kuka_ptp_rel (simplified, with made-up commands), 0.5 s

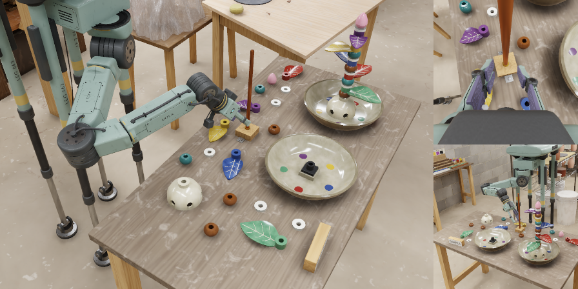R joints 69 77 -88 137 89 -62 -9, 596 150 90, 16 62 -77, 97 -25 0, 46. Torso joints 596. Base. Camera 1155 -851 998, -40 63 -67, 84 55 0

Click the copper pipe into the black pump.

PTP_REL {A1 -7.30, A2 0.49, A3 -1.28, A4 -2.34, A5 -4.67, A6 1.92, A7 5.67}
